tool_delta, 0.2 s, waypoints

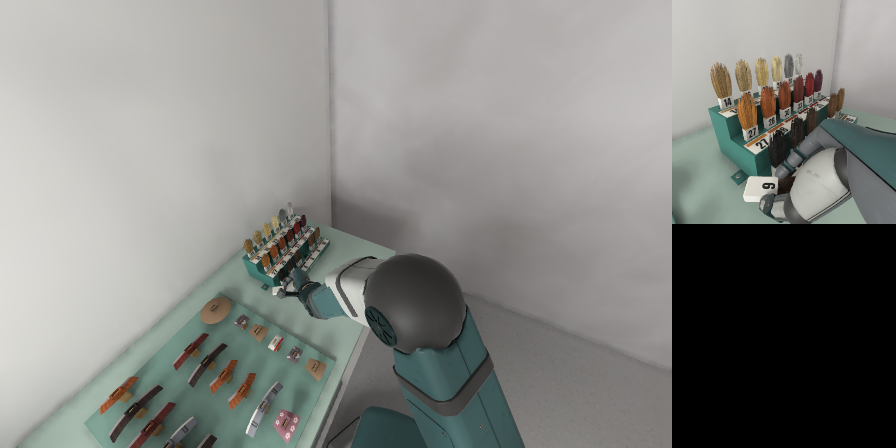R -173 656 412, -67 74 8, 11 -1 99, 13, tips 16 26 124, 15 63 126, 6 44 71. Base. Head 28 42. Camera 727, 0 67 74, 100 0 0

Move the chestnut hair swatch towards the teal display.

R456524479493500507487t500503499i500497500m500500500 B500500500
